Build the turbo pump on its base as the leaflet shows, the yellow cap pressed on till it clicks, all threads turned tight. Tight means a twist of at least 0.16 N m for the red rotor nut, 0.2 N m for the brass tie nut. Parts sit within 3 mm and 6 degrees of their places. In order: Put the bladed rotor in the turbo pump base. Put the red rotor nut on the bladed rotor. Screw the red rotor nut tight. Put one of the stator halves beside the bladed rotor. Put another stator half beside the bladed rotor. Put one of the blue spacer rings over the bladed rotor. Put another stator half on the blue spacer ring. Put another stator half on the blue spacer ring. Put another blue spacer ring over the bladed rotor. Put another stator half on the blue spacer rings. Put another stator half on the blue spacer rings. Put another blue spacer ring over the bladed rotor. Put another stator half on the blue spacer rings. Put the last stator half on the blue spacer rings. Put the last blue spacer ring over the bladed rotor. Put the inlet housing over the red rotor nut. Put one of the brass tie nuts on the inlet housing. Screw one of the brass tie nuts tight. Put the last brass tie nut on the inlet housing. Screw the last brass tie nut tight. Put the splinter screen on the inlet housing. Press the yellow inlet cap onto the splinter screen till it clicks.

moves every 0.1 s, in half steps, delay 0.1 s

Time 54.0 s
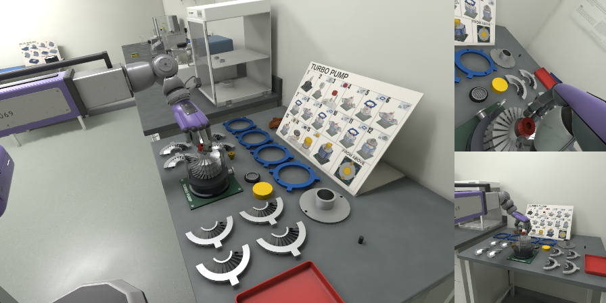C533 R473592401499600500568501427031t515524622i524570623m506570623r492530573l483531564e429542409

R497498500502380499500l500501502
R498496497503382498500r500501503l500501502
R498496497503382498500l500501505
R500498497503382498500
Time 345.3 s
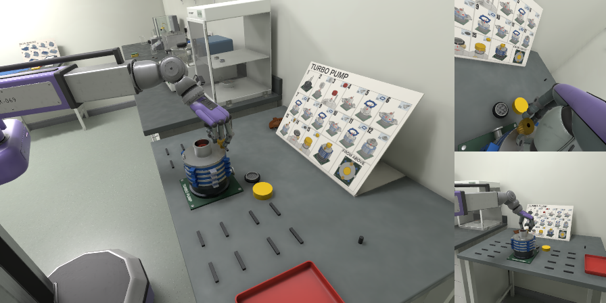C533 R486592406499600500581501441022t515527622i524564623m507564623r492531578l482532570e435542416

R500498500498624501500t503531487i498486496m499483493r500499496l501499496
R500498500498622501500t504530486i498486496m499484492r500499497l501500497
R500496500498622501500t503519493i499494498m499492496l501500500
R500496500498606501500t502503499i499502500m499502499r500501502l500501502
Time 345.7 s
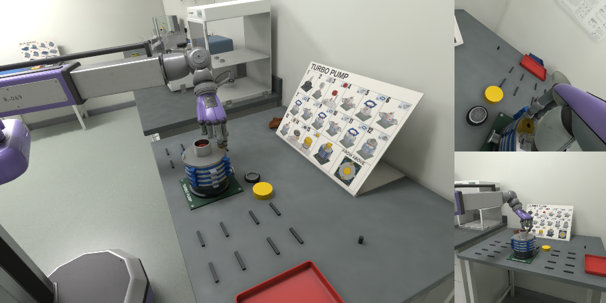C533 R486592407500600501522501403016t513531621i524562622m507562623r492530575l482531567e451542429

R500496497498564501500t502495501i500506501m499507500
R499496498500524503500t503494501i500506501m500507500l500501502
Rt502495501l500500502
R499498498t501498500m500502500
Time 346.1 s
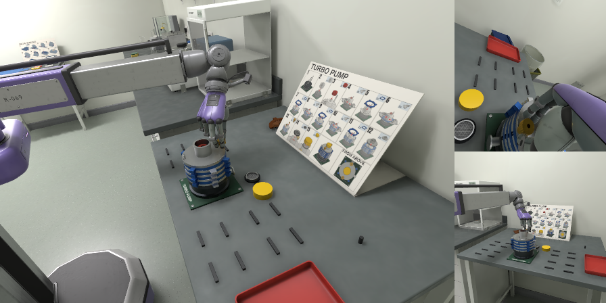C533 R486591407500600500474500403027t515526622i524568623m506569623r492531577l482532569e465542431

R499498498500498500500m500499500
R499498498500464500500t500501500m500499500
R497498500500420500500
R497498500500388500500
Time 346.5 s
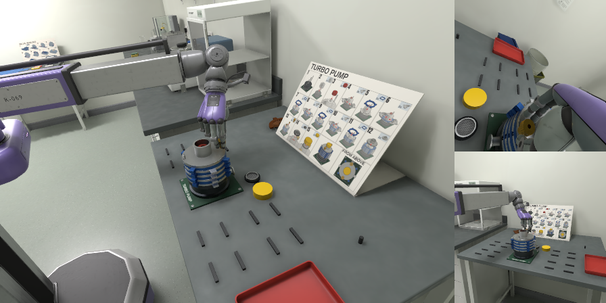C533 R487591407499600500488500401029t515526622i524569623m506569623r492532578l482532570e464542431

R497498500500380500500
R497498500500378497500
R496498501500378497500t500501500i500496500m500499500
R496498501500378497500t500505500i500493500m500495500
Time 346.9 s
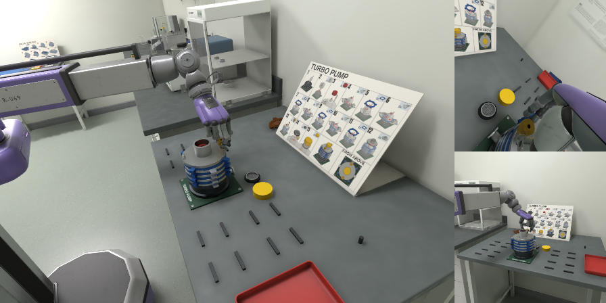C533 R486592407498600500563501422028t515526622i524569623m506569623r492532578l482532570e444542425

R496496498500382497500i500493499
R499496496502416496500t499505500m500495500
Rt500512496i499492499m500495498r500499499
R499500498503526498500t503528487i497484496m499488494r500499496l501500497
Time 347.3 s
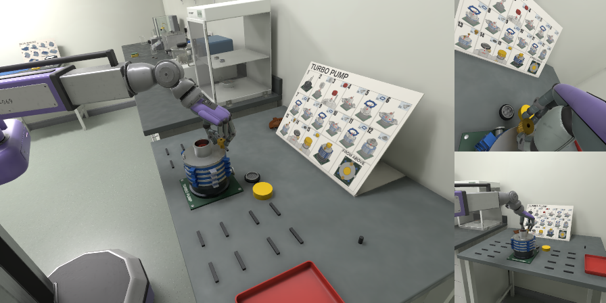C533 R486591407499600499598500478020t515529623i524564623m506564623r492532578l482532570e434542410

R497500500502578499500t505537480i497480494m499484492l502499496
R500498500500610500500t504527487i497485496m499489495r500499496
R500498500500622500500i497485496r500499496l502499496
R502498499500624500500t506524489i496486496m500491496r500499496l501499496
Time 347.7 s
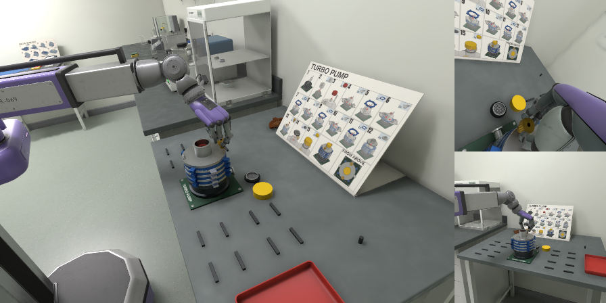C533 R486592407499600500574501433015t513532621i525562623m505562622r492530574l483531566e437542418

R500498497498622501500t506520492i497489497m501493497
R499498498498624501500t503509497i499496499m500497499r499500500l500500501
R499498498498620501500t501501500i501500500m499500500r500501502
R500496497500584503500t502500500i501501500m499501500
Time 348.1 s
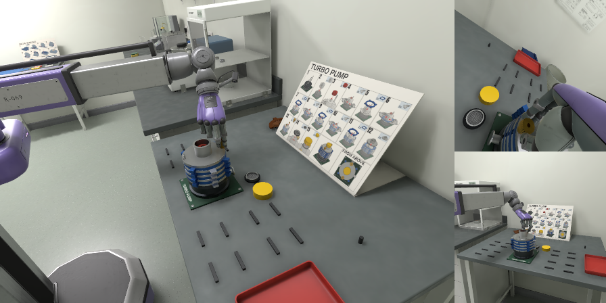C533 R486592407501600501501501400017t511531621i524563623m505563622r492530572l483530563e454542430

R500496497500542503500t502500500i500501500m500501500l500501502
Rt502500499i500501500
R497498500t501499499i500502500m500502499
Rt502496499i500506500m500505500r500500501l500500502
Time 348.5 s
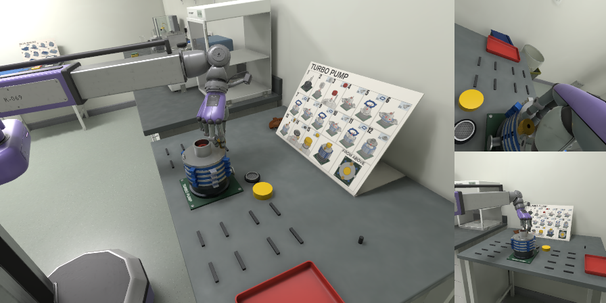C533 R486591407500600500473500404021t512528621i525564623m505564622r492531574l483531565e465542431

Rt502496500i499505500m501506501r499500502l500501502
Rt502498501r499500502l500501502
R499498498500498500500t501497501i499504500m501506501r499500502l500501502
R499498498500496500500m501504500r500501502l500501502
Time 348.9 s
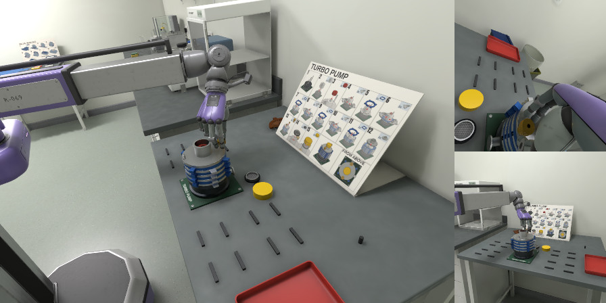C533 R486591407500600500474500404030t514525622i524569623m506570623r491531576l482532567e465542431

R499488498500484500500m500502500l500501502
R497476500500472500500l500501502
R497466500500462500500
R497466500500460500500
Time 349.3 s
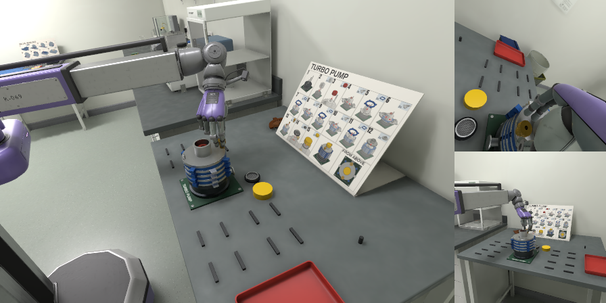C533 R486589407500600500486500401035t514523622i524572623m506573623r491532578l482533569e462540431

R497476500500472500500l500500501
R497488500
Rl500500501
hold
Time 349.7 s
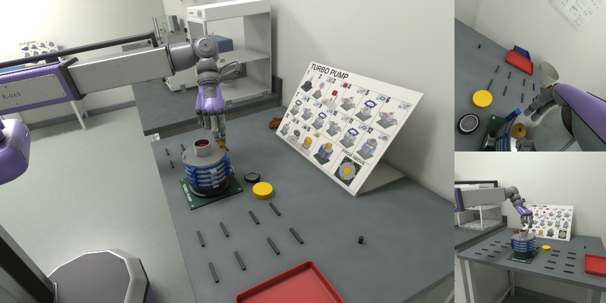C533 R486585407499600500502500400035t514523622i524572623m506573623r491532578l482532570e457536431

hold
R499498498500498500500i500501500
Rt500494501i499508500m500494498
Rt500483502i496518499m499483490
Rt501474501i496526497m499471478
Rt501475499i495523496m500472470
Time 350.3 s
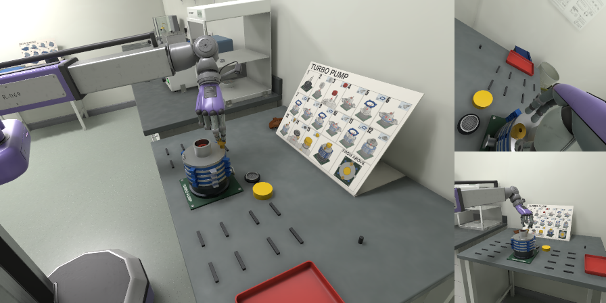C533 R486585407499600500503500400042t514516623i522581623m506566620r491532578l482532570e457536430

Rt501483498i495514496m501483479
Rm501493489
Rm501497493
hold
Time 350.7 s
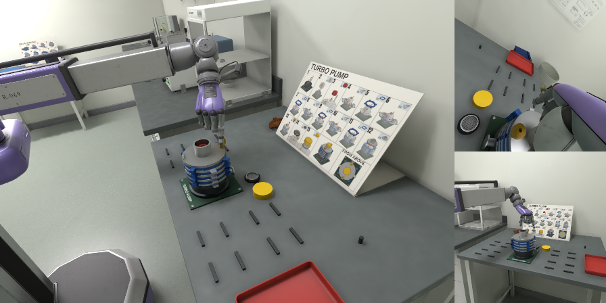C533 R486585407499600500503500400064t515491622i516603619m506538592r491532578l482532570e457536430

R497498500500486500500t500503500i500498501
R497498500500450500500t500506500i500494502
R497498500502414499500t500509500i500492503
R497498500502396499500t499510500i499490503
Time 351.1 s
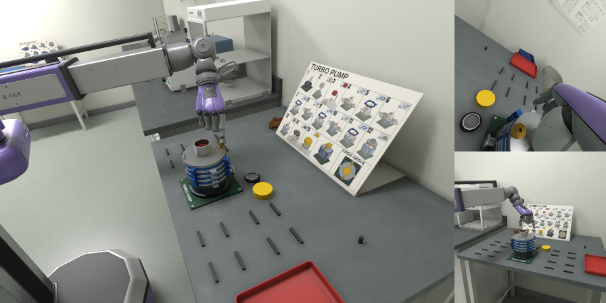C533 R486585407499600500516500401060t516494622i516601619m506537587r491532578l482532570e454536430

R497498500500392497500t499510497i499491499
R497498500500394497500t500511489i500490492
R499498498500408497500t500510487i500490487
R499502498500444497500t501509488i502490485
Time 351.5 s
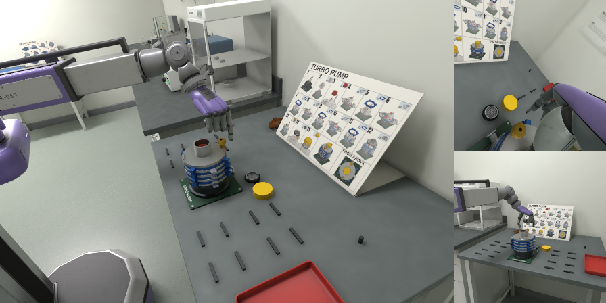C533 R486585407499600500576501435040t515507619i515588620m506537587r491532578l482532570e438536420

R499506498t501509493i502490491
R497510500t501506496i501496495
R497510500t501505498i500497499
R499510498t500504498i500496500
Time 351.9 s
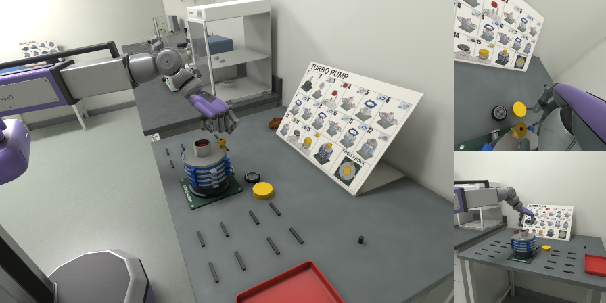C533 R486586406500600499590500455025t516517607i517577606m506537587r491532578l482532570e435538414

R499510498t500502500i500497500
R500510500t501509498i502490497m500499497r500499497l501499498
R498508501t500501499i500499500m499500500r500499500l500500501
R497508500t500505498i501494498m500499499r500499498l501500500
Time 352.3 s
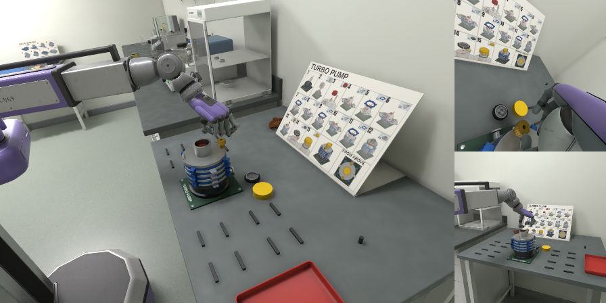C533 R486589406500600500589500455016t517523605i517572605m506536586r491532578l482532570e434540414

R497510500t500497500i499504501m500500502r500500501l500501502
R499510498
R499510498m500501501
R499510498
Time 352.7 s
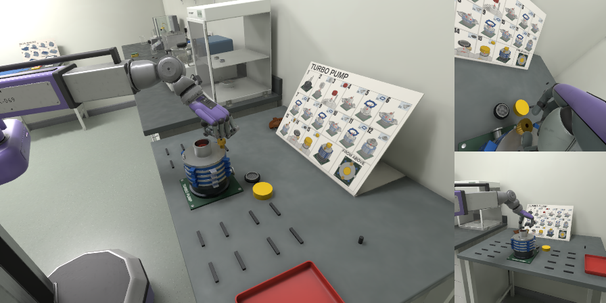C533 R486591407500600500589500455015t517524604i517572605m506536587r492531578l482532570e434541414

R499510498t500502500i500497501
R500508500t501506500i501494500
R498506501502500499500t500509500i501491500
R497504500t500510500i501490499
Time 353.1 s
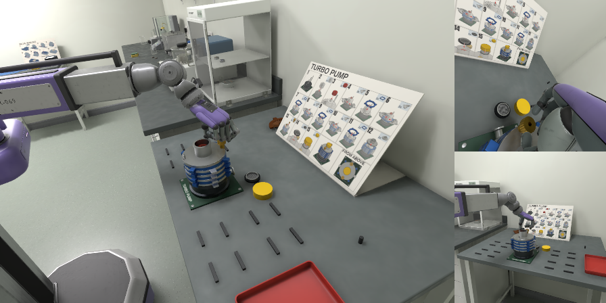C533 R486593406500600500589500455013t517525604i517570605m506536587r492531578l482533570e434543414

R497500500500502500500t500508500i501495500
R499500498t500499499i501498499r500500499
R499500498500502500500t501507494i503488493m500499497r500499497l501499498
Rt502516489i504480486m500498496r500499496l501499496
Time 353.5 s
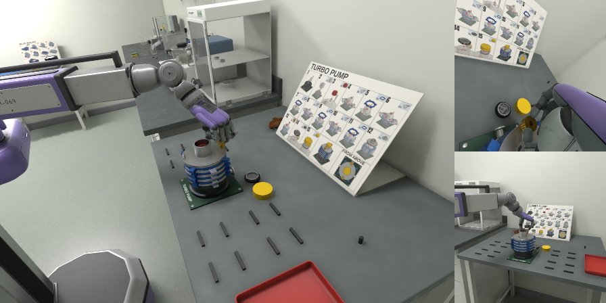C533 R486593407500600500589500455006t517530605i518565606m506536587r492531578l482533570e434544414

Rt502521488i504478484m500498496r500499496l502499496
Rt502523487i503480486m500498496r500499496l502499496
Rt503525486i504479486m500498496r500499496l502500496
R498500501500502500500m500499496r500499496l501499496
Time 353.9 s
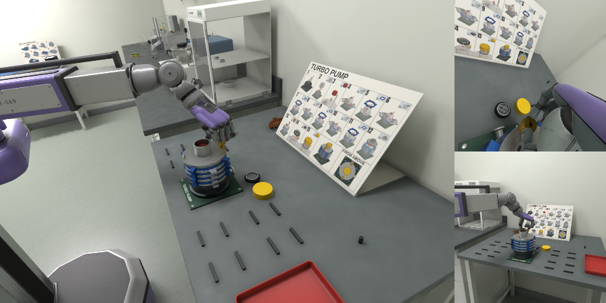C533 R486593406500600500589500454003t518530604i519562603m506534582r492530574l483531566e434544414

R500502500500514500500t503524485i504478485m500499496r500499496l501499496
R499502498500528500500t503524484m500499496r500499496l500499496
R499502498500538500500m501499496r500499496
R499502498500542500500m501499496r500499496
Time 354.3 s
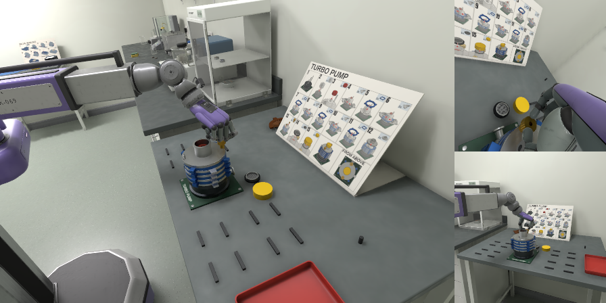C533 R486593407500600501585500447002t517531605i519562604m506533577r492529570l484530560e435543416

R497502500500542500500m500499496r500499496l500501498
R499502498498542501500
R499502498498542501500m500500497r500500497
R499502498500542500500
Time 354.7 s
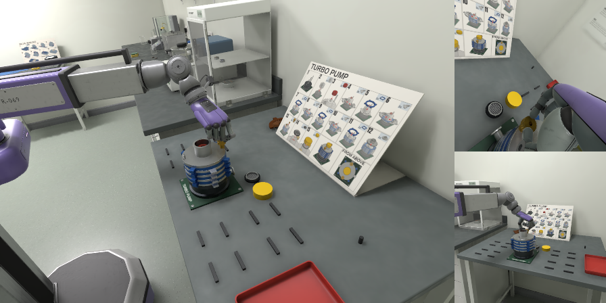C533 R486593407501600500567500426001t517531605i519563604m507532572r492528566l483531557e439543422

R499502498500542500500
R499502498500542500500
R499502498501542502500
R499502498501542502500
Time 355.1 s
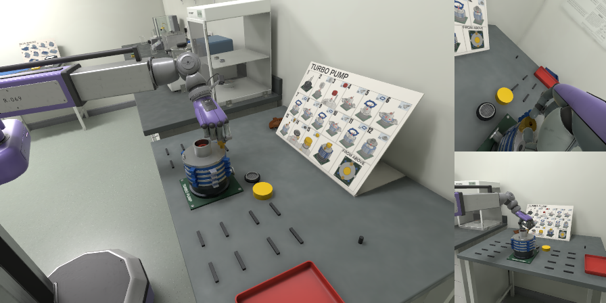C533 R486593407501600500544500410001t517531605i519563605m507532571r492528565l483531557e445543426

R497502500498542501500
R497502500498544501500
R497502500500544500500
R497502500501544502500
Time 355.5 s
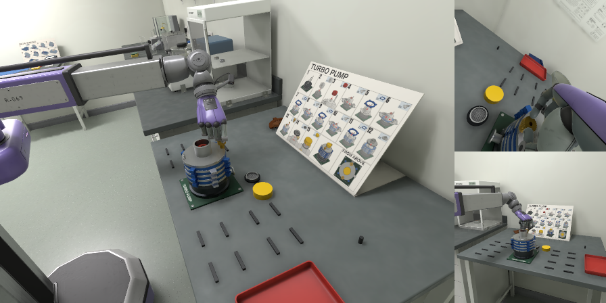C533 R486593407501600500518500402001t517531605i519563605m507532571r492528565l483531557e452543430

R496502498501542502500
R496502498500542500500
R496502498500534500500
R496502498500526500500t505524483m500501499r500501498
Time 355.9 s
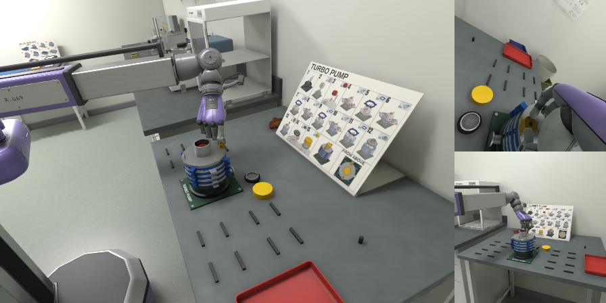C533 R486593407501600500491500400001t516531605i519563605m507532571r492528565l483531557e460543431

R496502498501518502500
R496502498501516502500
R496502498500516500500
R496502498500516500500
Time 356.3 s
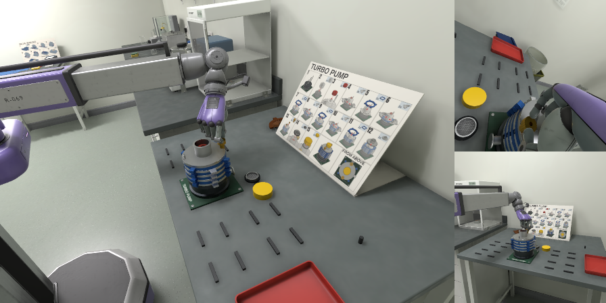C533 R486593407500600500477500403002t516531605i519563605m507533570r492529564l483531557e464543431

R496502498500516500500
R496502498500516500500t506524482i504478485
R496502498500516500500
R496502498501516502500
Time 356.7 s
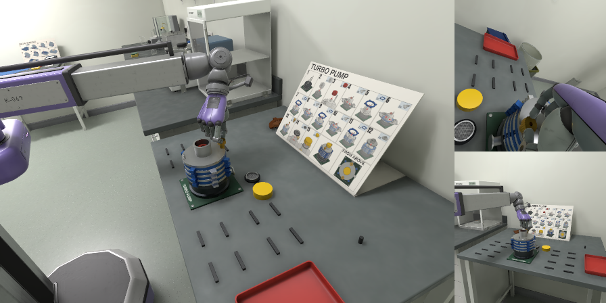C533 R486593407501600499469500405002t516531605i519563605m507533570r492529564l483531557e466543431

R496502498501516502500
R496502498500516500500
R496502498500512500500
hold
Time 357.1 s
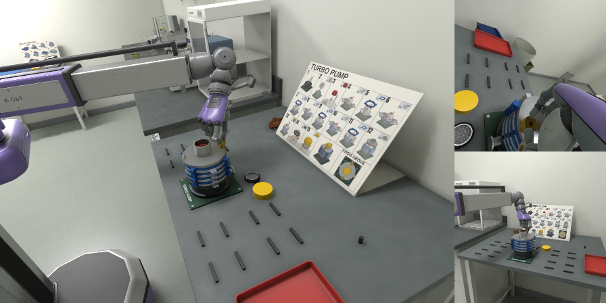C533 R486593407500600499460500408002t516531605i519563605m507533570r492529564l483531557e469543431

R499498498500500500500
hold
hold
Rt507524481i504478485
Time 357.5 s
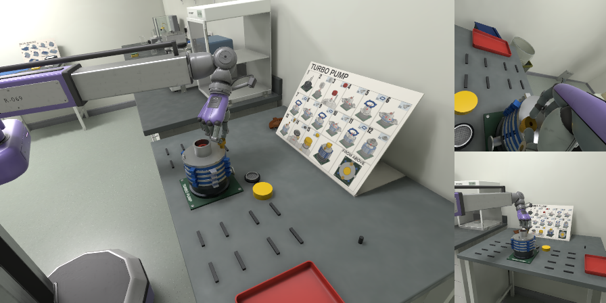C533 R486593407500600499460499408001t516531606i519563605m507533570r492529564l483531557e469543431

hold
Rt506521486i503481489
R499500498500494500500t503509495i501492496
R499500498500488500500t500499500i500501500r500500499
R499500498500490500500r499500500
Rt500498500r499500500
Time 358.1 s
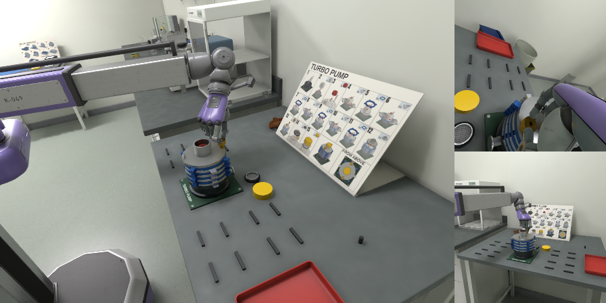C533 R486593407500600499465499406002t516531606i519563605m507533570r492529564l483531557e468543431

Rt500498500i500502501r500500499
R497500500502500499500t500497501i500504501r501500500
R497500500t500494500i499508501m500500504r500500503l500500502
Rt500493500i498510500m500502509r499501505l500499506
Ri498506500r499501505l499501507
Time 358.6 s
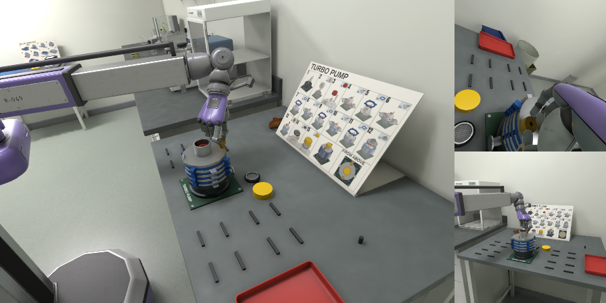C533 R486593407500600499465500406008t516527606i519568606m507533571r493528565l483531557e467543431

Rt501498499m499503509l500500507
Ri500499500m499502507r500502505l500502508
Rm499501507r500502505
Rr500501503l500502505
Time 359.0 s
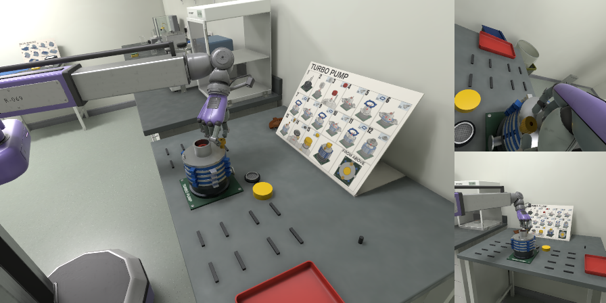C533 R486593407500600499465500406017t517522605i517574606m506535582r492530572l482531565e467543431

Rm500501502r499500502
R499492498m500501501r499500502
R499472498
R497452500m500500501r500500501
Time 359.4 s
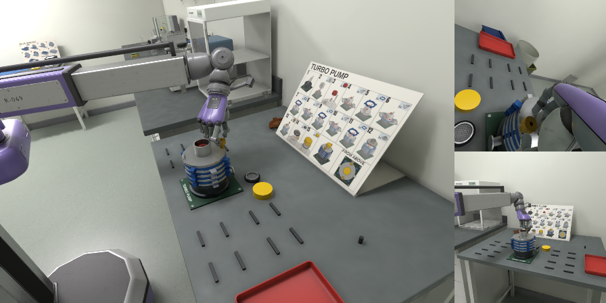C533 R486593407500600499465500406017t517522605i517573606m506536586r491531577l482532570e467543431

R497446500
R497454500
R499472498
hold
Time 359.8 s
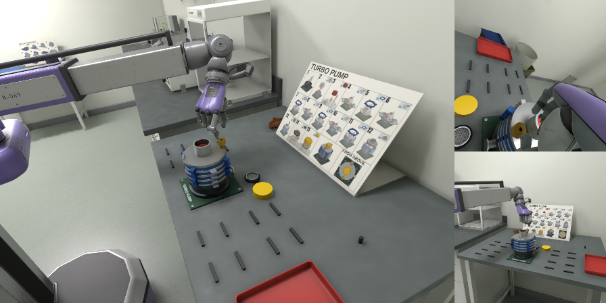C533 R486584407501600500465500406017t517522605i517573606m506536587r491531578l482533570e467535431

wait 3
Ri499500500
Rt500497504i499505506m500503506
Rt502488512i500515513m499515522
Rt501477516i503524513m498544534
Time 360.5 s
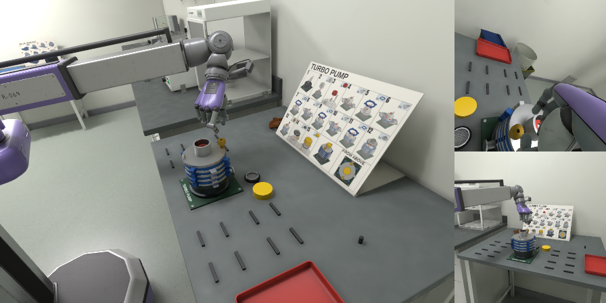C533 R486583407500600499465500406019t517522606i517574607m506537588r491531578l482533570e467534431

Rt498473512i504521507m500554529
Rt497480505i503514501m501550514
Rt498489501i505507499m502531502
hold
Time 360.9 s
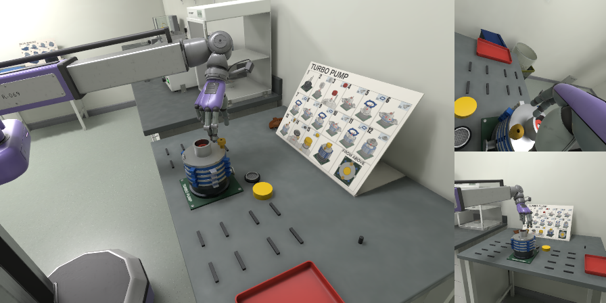C533 R486583407500600499465500406086t516494622i520600620m505590624r491531578l482533570e467534431

hold
R497466500500496500500t499499500
R497436500500490500500t499502500i500499501m500499500
R497424500500478500500t499506500i500496502m500495500
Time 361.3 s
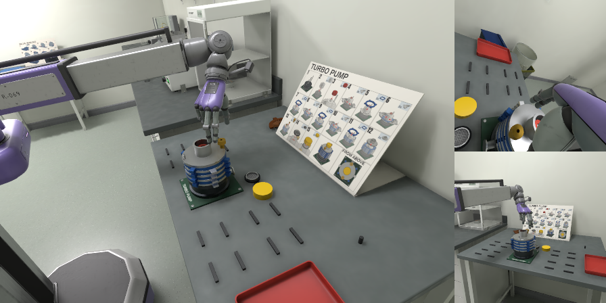C533 R486583407500600499465500406093t516490622i524603619m506605623r491531578l482533570e467533431

R499436498500468500500t500509500i500493502m500492500
R499452498500460500500t500511500i500491503m500490500
R499470498500460500500t500511500i500490502m500489500
R497482500500458500500t500511500i500492502m500489500
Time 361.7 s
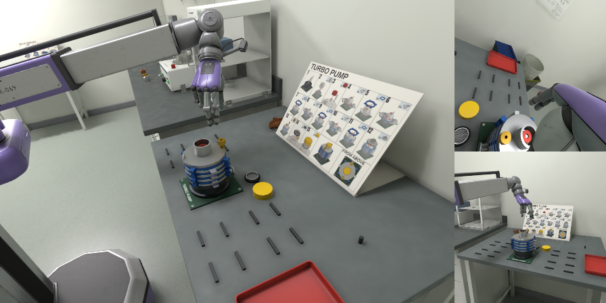C533 R486569407500600500485500401083t515499622i524596621m506597623r491531578l482533570e462522431

R498492501500458500500t500511500i500491501m500489500
R500496500502458499500t500508500i500491501m500489500
R501498502502460499500t500506500i500489500m500489500
R505500504502460499500t500505500i500490500m500489500
